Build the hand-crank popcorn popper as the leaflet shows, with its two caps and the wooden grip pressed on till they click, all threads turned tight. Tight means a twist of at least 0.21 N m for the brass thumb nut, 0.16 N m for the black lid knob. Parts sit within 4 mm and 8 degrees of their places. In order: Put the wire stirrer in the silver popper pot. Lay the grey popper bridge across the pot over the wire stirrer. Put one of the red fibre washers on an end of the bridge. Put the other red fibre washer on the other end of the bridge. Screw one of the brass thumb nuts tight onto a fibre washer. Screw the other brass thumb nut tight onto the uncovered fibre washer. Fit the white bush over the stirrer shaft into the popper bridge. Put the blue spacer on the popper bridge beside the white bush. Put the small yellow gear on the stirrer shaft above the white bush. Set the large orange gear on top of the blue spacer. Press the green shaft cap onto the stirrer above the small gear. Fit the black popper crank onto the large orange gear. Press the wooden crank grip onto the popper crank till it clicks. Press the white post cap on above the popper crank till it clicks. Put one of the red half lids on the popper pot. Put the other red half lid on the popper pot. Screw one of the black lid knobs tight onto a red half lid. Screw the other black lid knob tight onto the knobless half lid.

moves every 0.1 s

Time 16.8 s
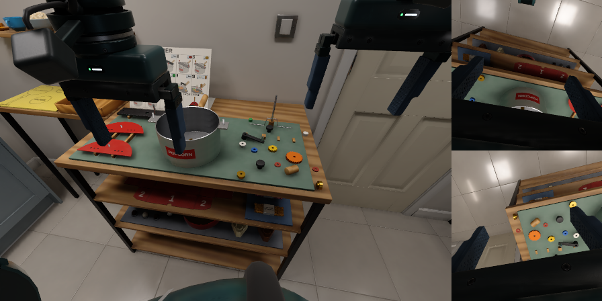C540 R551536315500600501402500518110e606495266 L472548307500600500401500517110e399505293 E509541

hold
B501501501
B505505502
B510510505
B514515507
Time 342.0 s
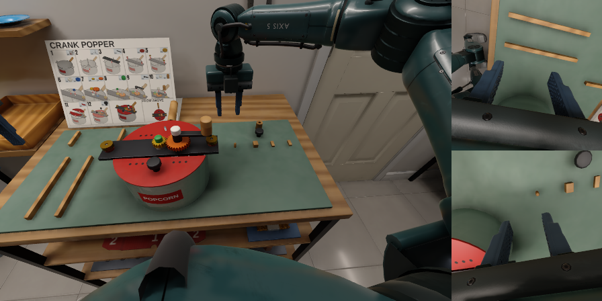C545 R509582367500600500599500513041e568520322 L393574317500600500494500600060e374518244 E487546

R536531524500489500500
R536531523500490500500
R537532521500491500500
R536532519501492500500
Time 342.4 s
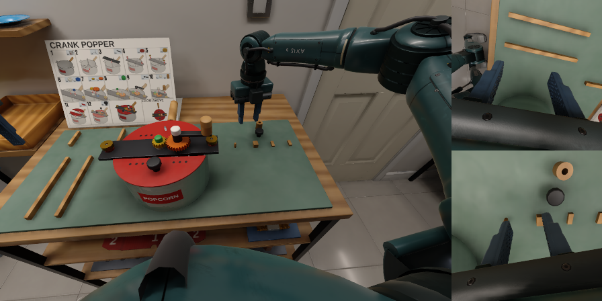C545 R526596376500600500596500527041e575528323 L393574317500600500494500600060e374518244 E487546

R533528515501493500500
R527522511500495500500
R515512506
hold
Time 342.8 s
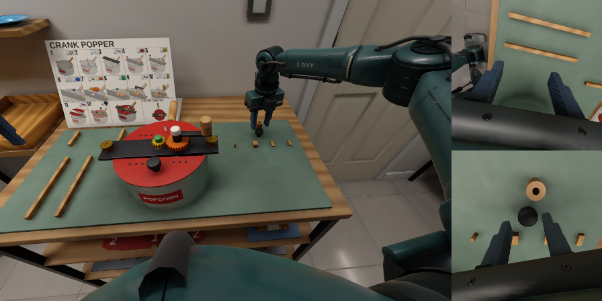C545 R535604380500600500594501533041e580534322 L393574317500600500494500600060e374518244 E487546

hold
hold
R501508499e499501501
R501516499e498503501
R501518500
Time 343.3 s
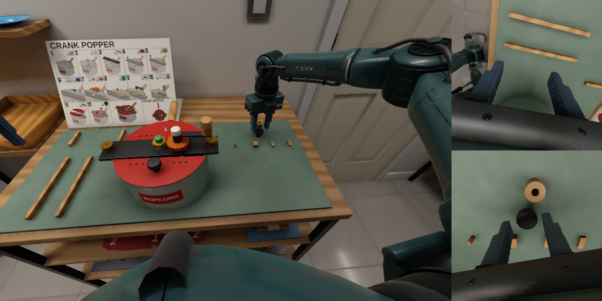C545 R535606380500600500594500533041e580535323 L393574317500600500494500600060e374518244 E487546

R500513500
R500507500
hold
hold
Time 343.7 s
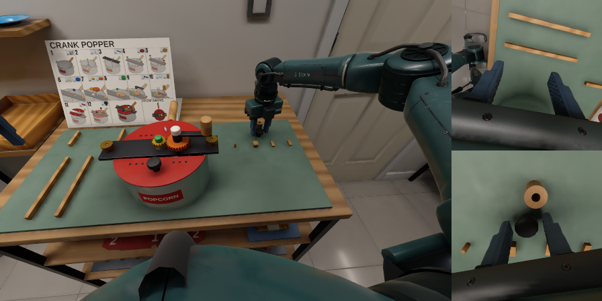C545 R536611380500600500594500533041e579536323 L393574317500600500494500600060e374518244 E487546

R499500500500500500460
hold
hold
hold
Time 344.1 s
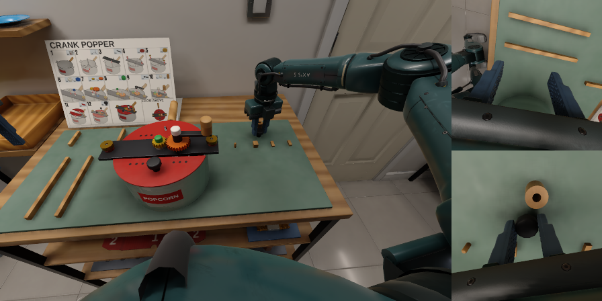C545 R535611380500600500594500533028e579536323 L393574317500600500494500600060e374518244 E487546

hold
hold
R500489499500497500500
R497478499500493500500
R486469495500481500500
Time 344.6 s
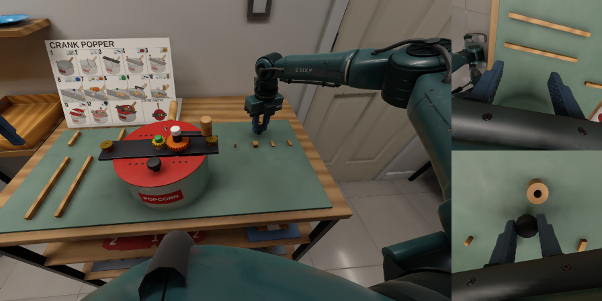C545 R535606379500600500593500538027e580534323 L393574317500600500494500600060e374518244 E487546

R474467490500467500500
R467469488500459500500
R466474488500456500500
R467479488500455500500
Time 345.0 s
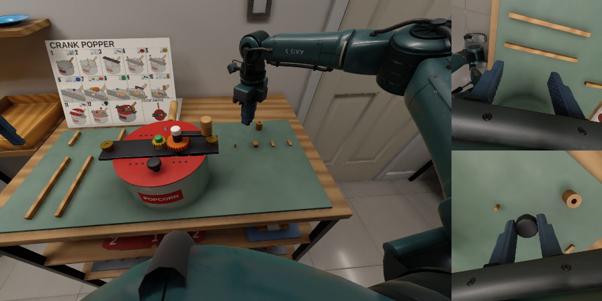C545 R522593375500600500557500582027e574529323 L393574317500600500494500600060e374518244 E487546

R469482489500455500500
R470483489499454500500
R470484489499455501500
R470486489500455501500e481494501
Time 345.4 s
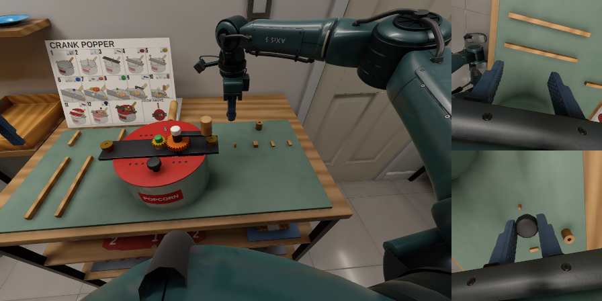C545 R508585370500600500491500600027e566527324 L393574317500600500494500600060e374518244 E487546

R471487489500454500500e480494500
R471487489500454500500e479496500
R470488489500455501500e478497500
R469488489500455501500
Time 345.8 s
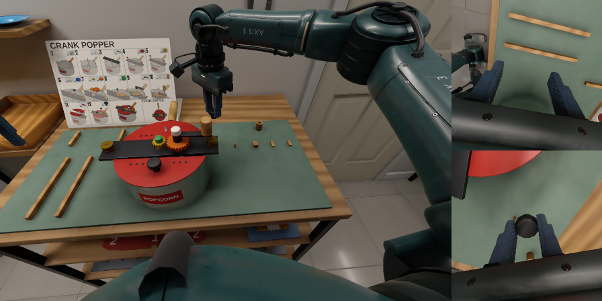C545 R495580365500600500429500570027e557525325 L393574317500600500494500600060e374518244 E487546

R468488489500454500500
R467489488500454500500
R465489486500455500500
R461490485500455500500
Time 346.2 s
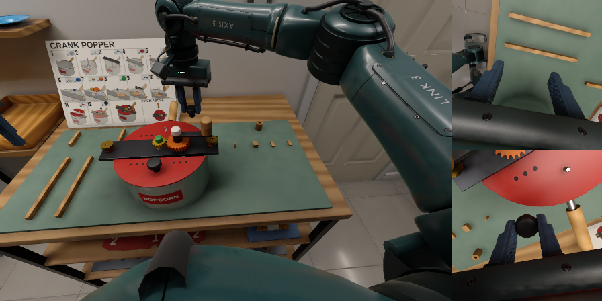C545 R480574360500600500400500508027e544524323 L393574317500600500494500600060e374518244 E487546

R459492485500456501500
R462499486500463501500
R470505489500473500500
R483505494500486500500
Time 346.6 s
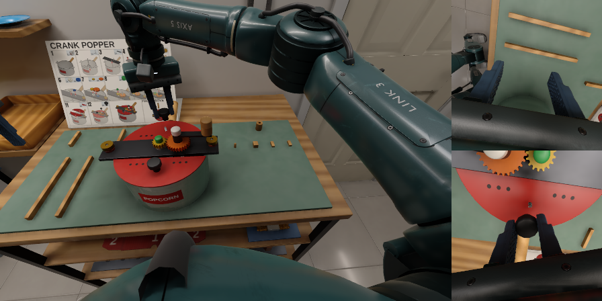C545 R465573355500600500409500458027e529526319 L393574317500600500494500600060e374518244 E487546

R495501498
hold
hold
R504505496500499500500
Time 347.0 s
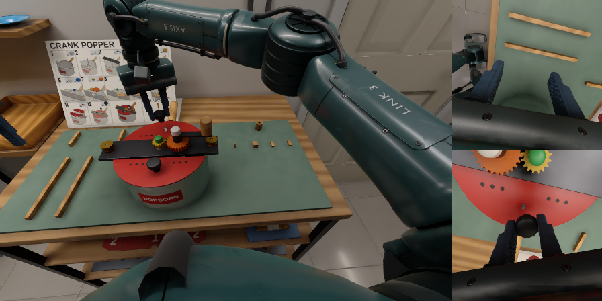C545 R462574354500600500413500452027e527526319 L393574317500600500494500600060e374518244 E487546

R508509492
R506511494
R502509498
R500506500
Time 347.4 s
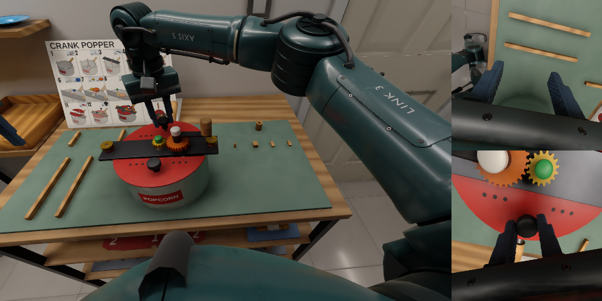C545 R464578352500600500413500451027e532528321 L393574317500600500494500600060e374518244 E487546

R500502500
hold
hold
R500502500
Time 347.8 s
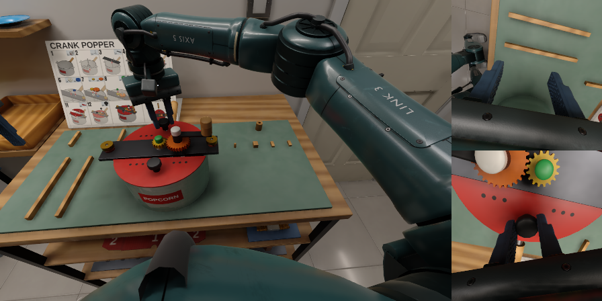C545 R464579352500600500413500451027e532528321 L393574317500600500494500600060e374518244 E487546

R500505500500504500500
R500505500500523500500
R500503500500543500500
R500503501500552500500
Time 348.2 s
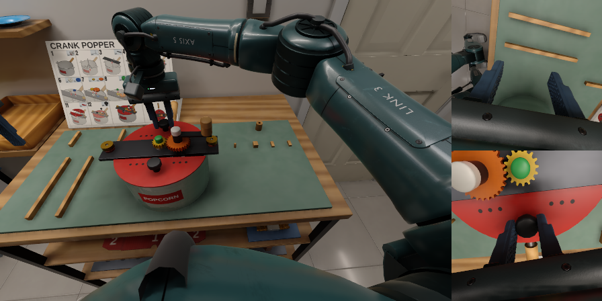C545 R464580352500600500402500482027e532528321 L393574317500600500494500600060e374518244 E487546

R500503501500554500500e500495499
R500503501500554500500
R500503501500554500500
R500503500500554500500
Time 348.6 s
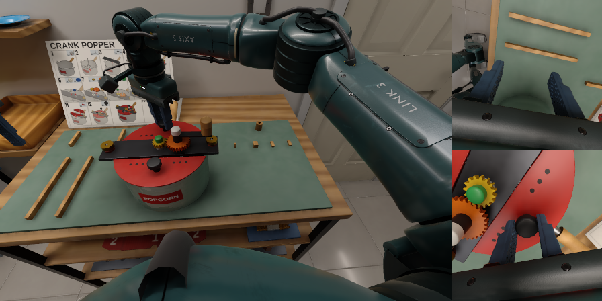C545 R464580352500600500425500567027e532526321 L393574317500600500494500600060e374518244 E487546

R500503500500554499500
R500503501500555499500
R500503501500555500500
R501503501500554500500
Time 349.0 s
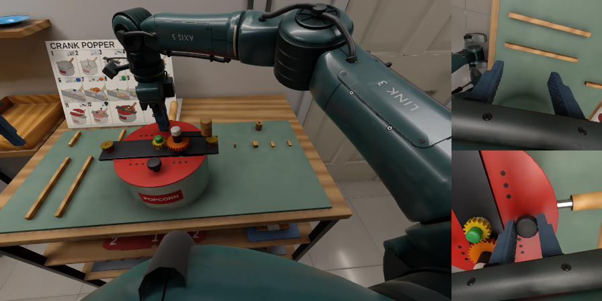C545 R464580352499600500498500600027e532525320 L393574317500600500494500600060e374518244 E487546

R501503500500554499500
R501503500500554499500
R501503500500554499500e497495498
R501503500499554500500
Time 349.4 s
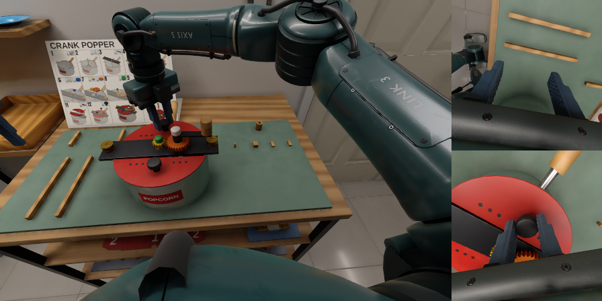C545 R464579352500600500571500570027e531522320 L393574317500600500494500600060e374518244 E487546

R501503500500554500500
R500503500500554499500
R500503500499555499500
R500503500499555500500
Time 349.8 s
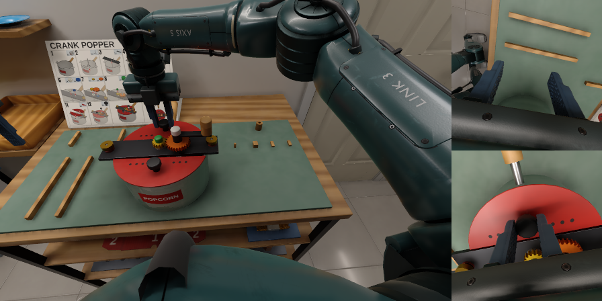C545 R464580352500600500600500496027e531520319 L393574317500600500494500600060e374518244 E487546

R500503500500554500500e498493497
R500503500500554499500
R500503500500554499500
R500503500500554500500
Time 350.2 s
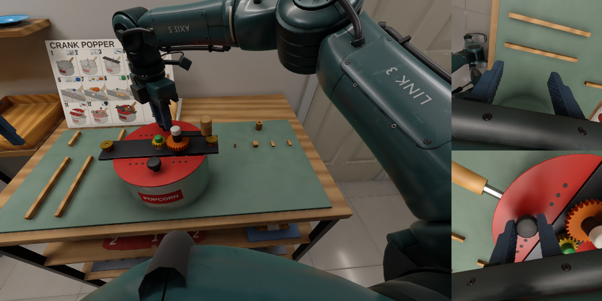C545 R464579352500600500566501425027e530517318 L393573317500600500494500600060e374518244 E487546

R500503500500554500500
R500503500500554499500
R500503500499550499500
R500503501499532500500
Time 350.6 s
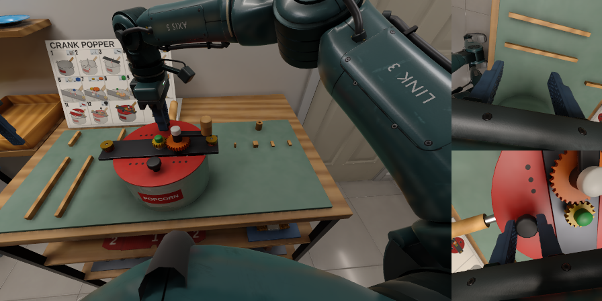C545 R464579352500600500498500400027e529515316 L393573317500600500494500600060e374518244 E487546

hold
hold
hold
R500503500500501500510
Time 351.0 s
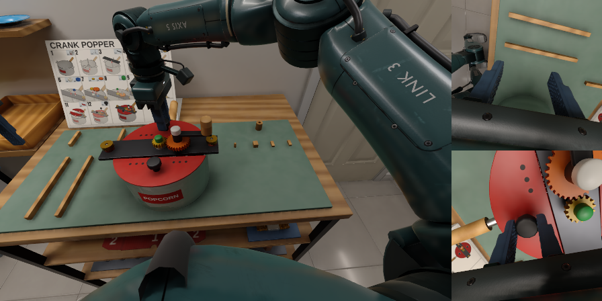C545 R464579352500600500493500400028e529515316 L393574317500600500494500600060e374518244 E487546

hold
R500501500499500500500
hold
R500500500500487500500
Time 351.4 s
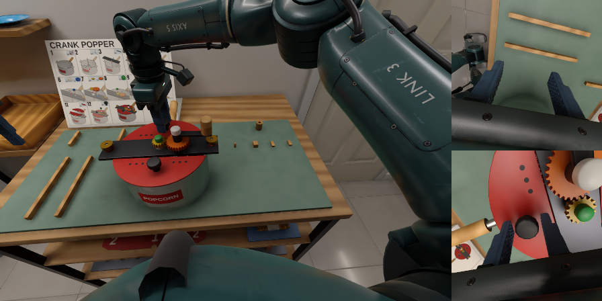C545 R464580352500600500496500400037e529515316 L393574317500600500494500600060e374518244 E487546

R500500500500465500500
R500500500500451500500
R500500501500446500500
R500500500500445500500
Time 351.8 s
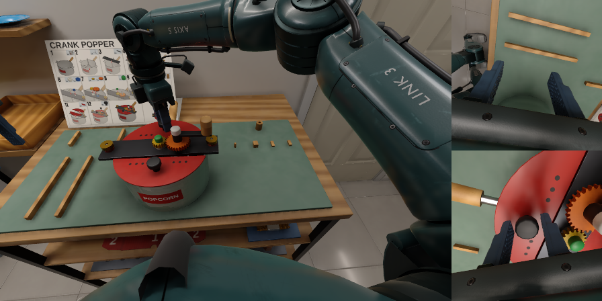C545 R464580352500600500564500423037e530517317 L393574317500600500494500600060e374518244 E487546

R500500500500445501500
R500500500500445500500e501502501
R500500500500445500500
R499499500500446500500
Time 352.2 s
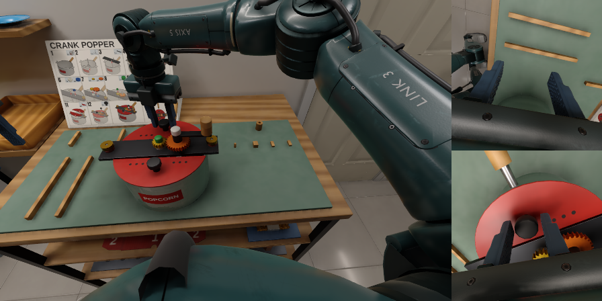C545 R464580352500600500600500496037e530519318 L393574317500600500494500600060e374518244 E487546

R500500500500446500500
R500500500500445501500
R500500500500445501500
R500500500500445500500
